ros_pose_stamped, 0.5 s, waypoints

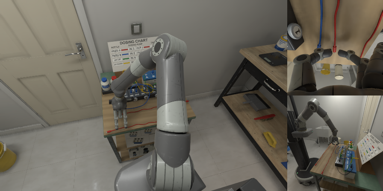R 578 27 807, 4 16 -99, -97 22 0, 15, tips 0 -20 158, 30 124 158, 0 18 160, -30 125 156. Base. Head -28 50. Camera 8 121 1665, 57 -30 -77, -46 -89 0
pose: {position: {x: 0.5780, y: 0.0273, z: 0.8066}, orientation: {x: -0.622, y: 0.779, z: 0.049, w: 0.065}}
gripper: {position: 0.0153}
thumb: {thumb_x: 0.0000, thumb_y: -0.0204, thumb_z: 0.1580}
index: {index_x: 0.0303, index_y: 0.1235, index_z: 0.1581}
middle: {middle_x: 0.0000, middle_y: 0.0182, middle_z: 0.1598}
ring: {ring_x: -0.0303, ring_y: 0.1253, ring_z: 0.1564}
base: {forward: 0.0000, left: 0.0000, turn_left: 0.000}
head: {pan: -0.480, tilt: 0.878}

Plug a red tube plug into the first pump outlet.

pose: {position: {x: 0.5767, y: 0.0197, z: 0.7791}, orientation: {x: -0.622, y: 0.779, z: 0.049, w: 0.065}}
gripper: {position: 0.0063}
thumb: {thumb_x: 0.0000, thumb_y: -0.0154, thumb_z: 0.1581}
index: {index_x: 0.0303, index_y: 0.1245, index_z: 0.1571}
middle: {middle_x: 0.0000, middle_y: 0.0132, middle_z: 0.1598}
ring: {ring_x: -0.0303, ring_y: 0.1257, ring_z: 0.1561}
